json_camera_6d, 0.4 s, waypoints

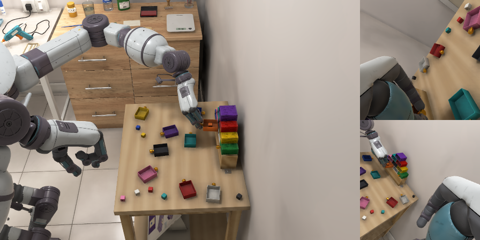R -218 105 799, 1 72 69, 89 -32 33, 11, tips 21 35 153, 23 80 154, 9 54 92. L 75 10 1340, 47 70 53, -4 -59 81, 0, tips 20 -44 153, 24 -73 155, 9 -56 79. Base. Camera 1834, -1 -72 -69
{"right": {"position": [-0.218, 0.105, 0.799], "rotation": [-0.459, -0.613, 0.643, 0.888, -0.324, 0.326], "gripper": 0.011, "thumb": [0.021, 0.035, 0.153], "index": [0.023, 0.080, 0.154], "middle": [0.009, 0.054, 0.092]}, "left": {"position": [0.075, 0.010, 1.340], "rotation": [-0.884, 0.396, 0.250, -0.036, -0.589, 0.807], "gripper": 0.000, "thumb": [0.020, -0.044, 0.153], "index": [0.024, -0.073, 0.155], "middle": [0.009, -0.056, 0.079]}, "base": [0.000, 0.000, 0.000]}

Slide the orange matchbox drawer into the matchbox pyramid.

{"right": {"position": [-0.218, 0.105, 0.799], "rotation": [-0.459, -0.613, 0.643, 0.888, -0.324, 0.326], "gripper": 0.012, "thumb": [0.022, 0.035, 0.153], "index": [0.023, 0.080, 0.154], "middle": [0.009, 0.054, 0.092]}, "left": {"position": [0.078, 0.014, 1.336], "rotation": [-0.877, 0.433, 0.210, -0.096, -0.586, 0.805], "gripper": 0.000, "thumb": [0.022, -0.049, 0.151], "index": [0.025, -0.067, 0.153], "middle": [0.009, -0.056, 0.080]}, "base": [0.000, 0.000, 0.000]}
